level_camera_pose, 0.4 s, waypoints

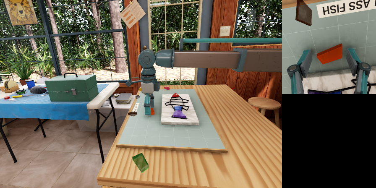R 20 313 629, 0 100 0, 26 1 96, 67. Base. Camera 346, -2 36 93, 100 6 0
R505578407500600500526501596067 B500500500

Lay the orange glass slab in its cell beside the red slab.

R505579407501600500526500596043
